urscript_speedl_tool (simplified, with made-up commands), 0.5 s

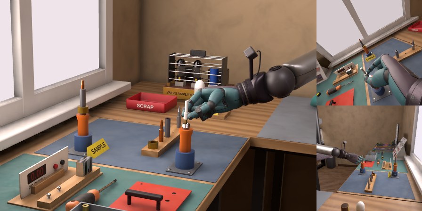R 83 334 1241, -70 45 -55, -62 1 79, 1, tips 16 35 124, 16 57 125, 7 45 64, -10 42 58, -22 41 52. Camera 471, 1 25 97, 100 -2 0

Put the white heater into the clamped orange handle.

speedl(in_tool([0.001, 0.001, 0.000, 0.00, 0.00, 0.00]), a=5)
rq_move(255)
set_thumb([0.000, 0.002, 0.001])
set_index([0.000, 0.000, 0.000])
set_middle([0.000, -0.002, 0.002])
set_ring([0.000, 0.000, 0.000])
set_little([0.000, 0.000, 0.000])
